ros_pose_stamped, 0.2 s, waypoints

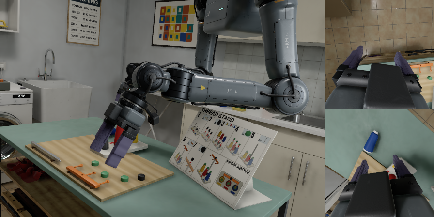R 354 -520 989, 20 -19 -96, -97 12 -22, 74. L 427 333 1037, 44 18 -88, 39 -92 0, 94. Base. Camera 419 979 1280, -18 -97 -19, -98 16 10
right_pose: {position: {x: 0.3537, y: -0.5204, z: 0.9890}, orientation: {x: -0.649, y: 0.748, z: -0.139, w: 0.010}}
right_gripper: {position: 0.0739}
left_pose: {position: {x: 0.4275, y: 0.3333, z: 1.0373}, orientation: {x: -0.950, y: -0.193, z: -0.242, w: 0.048}}
left_gripper: {position: 0.0940}
base: {forward: 0.0000, left: 0.0000, turn_left: 0.000}

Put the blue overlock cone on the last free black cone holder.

right_pose: {position: {x: 0.3602, y: -0.5315, z: 0.9890}, orientation: {x: -0.597, y: 0.793, z: -0.110, w: 0.038}}
left_pose: {position: {x: 0.4274, y: 0.3331, z: 1.0372}, orientation: {x: -0.950, y: -0.193, z: -0.242, w: 0.048}}
